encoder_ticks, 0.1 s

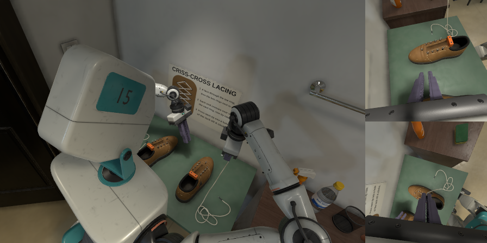R joints 126 42 -89 103 -66 99 -46, 426 -163 337, 20 6 -98, -91 -34 -21, 4. L joints 109 41 -109 93 -56 62 139, 498 93 157, 1 -48 -88, -100 -9 4, 13. Torso joints 300. Base. Camera -52 -315 924, 56 46 -68, 70 -71 9
3483,2522,1039,3221,1293,3179,1527,4,3283,2509,809,3105,1412,2754,3626,13,300,0,0,2048

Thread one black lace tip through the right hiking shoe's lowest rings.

3546,2537,1083,3212,1299,3210,1563,0,3284,2509,809,3106,1411,2754,3627,13,300,0,0,2048
